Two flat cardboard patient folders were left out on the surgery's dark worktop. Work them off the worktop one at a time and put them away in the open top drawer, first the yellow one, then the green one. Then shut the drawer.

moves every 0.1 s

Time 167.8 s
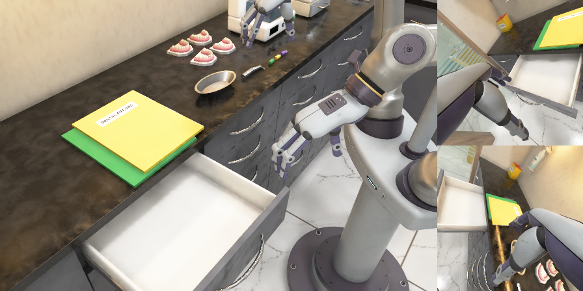C542 R539611481500600500403500475106t516488636i528615637m506616638r482616634 L549624378501600500597499525105t517512636i528385637m506384638r482384634

Li500501500r500501500
R499501499500501500500 L498501501502499500500t500494501i499506501m500506500r501506500
R497503497500502499500 L494502503504497500500t500489501i499511501m500512500r501512500
R494506495500504498500 L488504506507494500500t500488501i499513500m500512500r501512500
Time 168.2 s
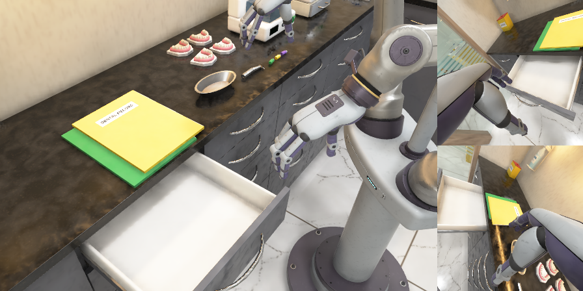C542 R539612480501600500403501477106t516488636i528615637m506616638r482616634 L547624380501600504596498528093t517503637i527394638m506393638r483393634

R492509494500506497500 L484506508510491500500t500488500i499511500m500512500r501512500
R490510492501507497500 L481507509512489500500t500489500i499510500m500512500r501512500
R490511492501508497500 L479507509513488501500t500489500i499511500m500512500r501512500
R490512491500508497500 L479508509513488500500t500499500i500499500m500500499r500505500
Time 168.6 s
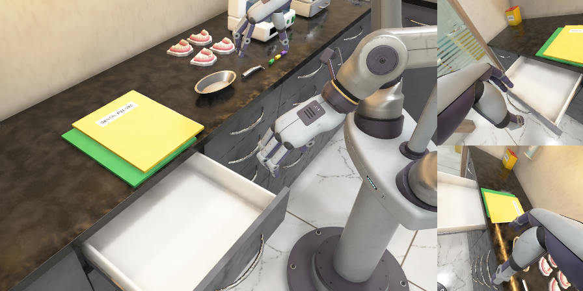C542 R535617477506600501401506488106t516488636i528615637m506616638r482616634 L539627384498597522590492543065t517490637i526408638m505408638r485408634

R490512491500508497500 L479509508513488500500t500488499i500505499m500503499r500504500
R490512491501508498500 L479509508514487500500t500499500i500503500m500504500
R490512492501508498500 L480509507514487500500t500497500m500505501r500503500
R490513492501508498500 L480509507513487500500t500498500i500502500m500500501
